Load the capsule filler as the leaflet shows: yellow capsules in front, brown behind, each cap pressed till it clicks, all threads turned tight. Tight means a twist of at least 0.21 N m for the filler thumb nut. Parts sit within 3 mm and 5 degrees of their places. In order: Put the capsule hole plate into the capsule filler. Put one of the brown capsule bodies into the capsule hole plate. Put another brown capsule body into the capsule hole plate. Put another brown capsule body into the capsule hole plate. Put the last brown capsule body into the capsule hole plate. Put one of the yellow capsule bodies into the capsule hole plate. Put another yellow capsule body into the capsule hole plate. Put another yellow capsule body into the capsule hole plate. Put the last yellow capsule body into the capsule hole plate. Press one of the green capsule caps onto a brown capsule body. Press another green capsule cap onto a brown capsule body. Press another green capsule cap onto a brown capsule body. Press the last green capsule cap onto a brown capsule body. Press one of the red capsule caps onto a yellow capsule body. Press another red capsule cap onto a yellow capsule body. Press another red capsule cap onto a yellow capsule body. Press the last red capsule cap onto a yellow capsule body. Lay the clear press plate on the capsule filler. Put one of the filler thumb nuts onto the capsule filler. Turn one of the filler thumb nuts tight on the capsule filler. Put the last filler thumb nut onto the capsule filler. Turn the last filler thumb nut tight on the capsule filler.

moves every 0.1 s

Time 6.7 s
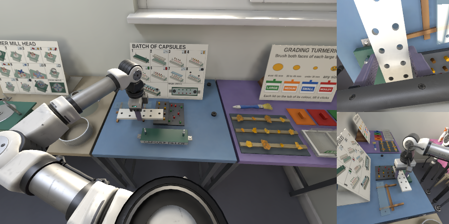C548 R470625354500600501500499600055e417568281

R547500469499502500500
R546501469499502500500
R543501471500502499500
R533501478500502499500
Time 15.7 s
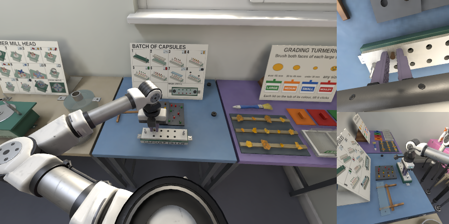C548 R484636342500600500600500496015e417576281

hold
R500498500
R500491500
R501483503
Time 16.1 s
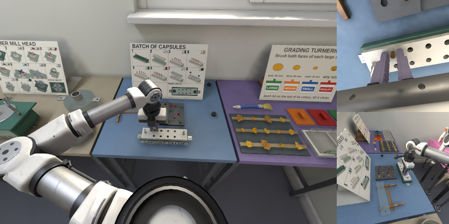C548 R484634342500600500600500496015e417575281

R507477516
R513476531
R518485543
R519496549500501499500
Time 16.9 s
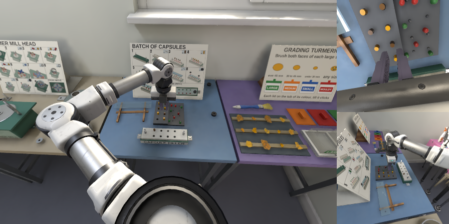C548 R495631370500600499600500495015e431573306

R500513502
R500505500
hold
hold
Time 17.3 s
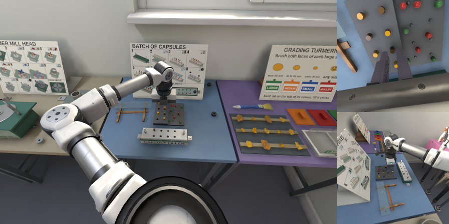C548 R495635370500600500600500495015e431574306

R500506500
R499511500
R500513500
R500511500
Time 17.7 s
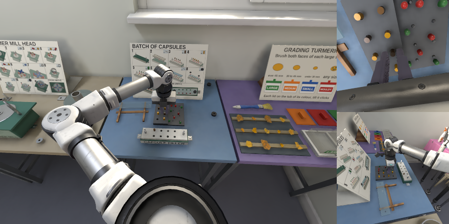C548 R495639370501600500600499495015e431576306

R500507500
hold
hold
R500499500500500500494
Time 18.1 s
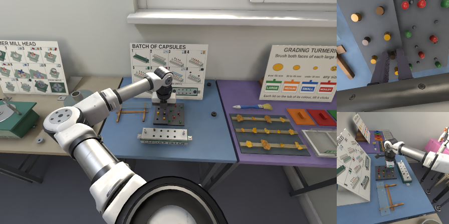C548 R495640370501600500600499495015e431577306

hold
R500500500
R500500500500500500497
hold
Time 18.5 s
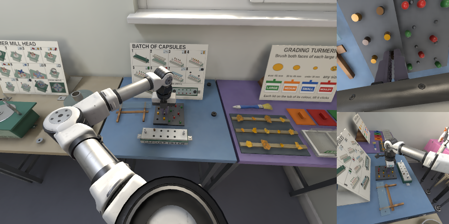C548 R495640370500600500600500495007e431577306

hold
R500499500
R500492500500500500497e500500500
R500483499
R502471496
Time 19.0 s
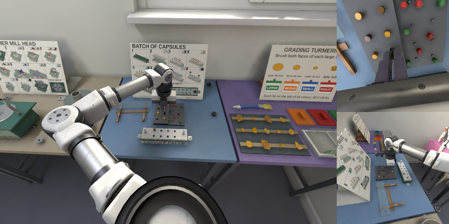C548 R495635370501600500600499495006e431576306

R504463491
R510467477
R515477463
R519488454
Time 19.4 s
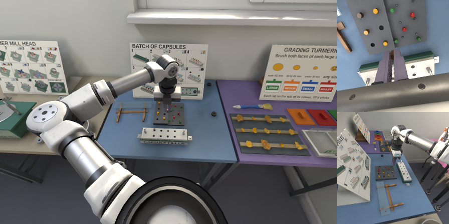C548 R500622358500600501600500495006e429569303

R520498452
R519511456
R516521464
R509524479
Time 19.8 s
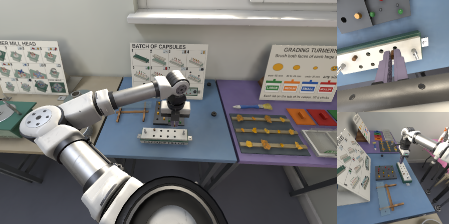C548 R507628341500600501600500495006e427569300

R503521493
R501512499e500511501
Re501506501
R500500500
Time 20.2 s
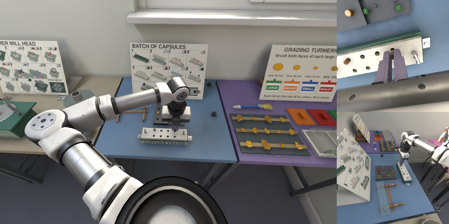C548 R508632340501600500600499495006e427573300

hold
R500501500
R500504500
R500507500
R500509500
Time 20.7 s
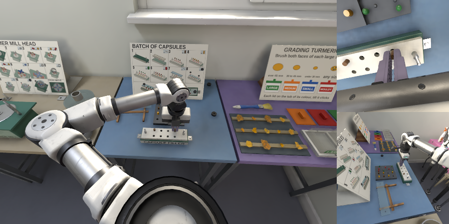C548 R508634340501600500600499495006e427574300

R499509500
hold
R500501500
hold
hold
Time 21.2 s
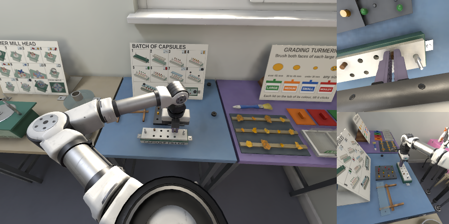C548 R507636340501600500600499495006e427575300

R500500500500500501509
hold
hold
hold
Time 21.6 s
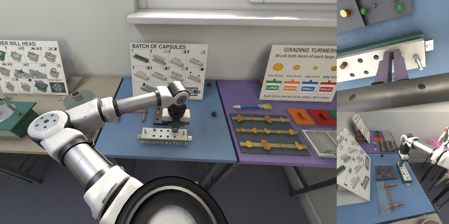C548 R507636340500600500600500495012e427575300

hold
hold
R500495501
R500486501
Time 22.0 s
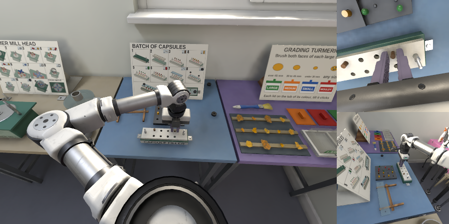C548 R507634341500600500600500495015e427574300

R495479509
R487476523
R480480537
R476490546
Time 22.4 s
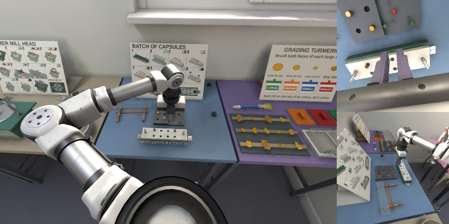C548 R501626352500600500600500495015e427570301

R474498549
R474500550
R475505548
R476513545501500500500
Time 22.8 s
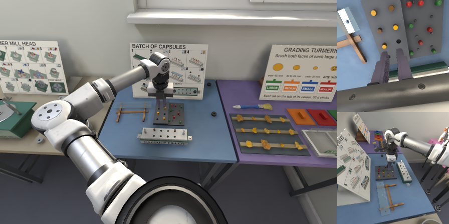C548 R490627373500600500600500495015e430570305

R483520533
R492523516
R498519505
hold
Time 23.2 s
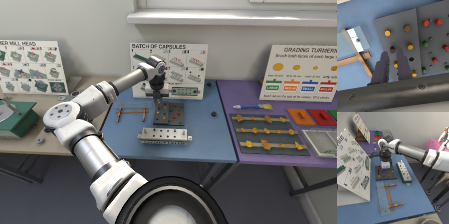C548 R486635380500600500600500495015e432574308

hold
hold
R500506500
R500511500
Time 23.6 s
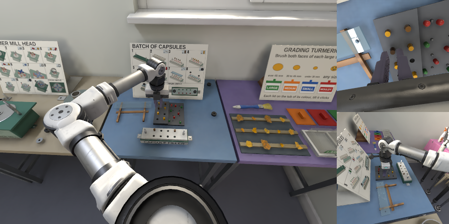C548 R486637380500600500600500495015e432574308

R500512500
R499510500e499509498
R499507499
hold
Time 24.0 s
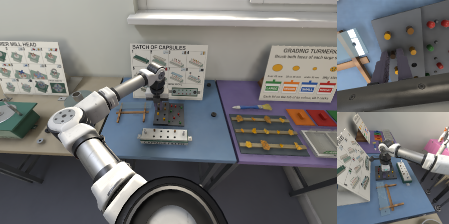C548 R486641380500600500600500495015e432578307

hold
R500499501500500500494
hold
R500500500
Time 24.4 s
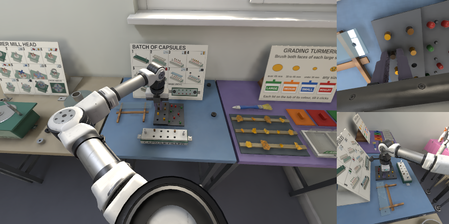C548 R486641380500600500600500495015e432578307

hold
hold
R500500500500500500497
hold
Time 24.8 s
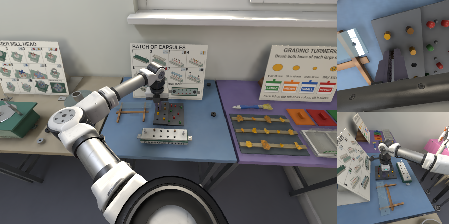C548 R486641380500600500600500495006e432578307

hold
R500499500
R500492500
R500484499
R501473497
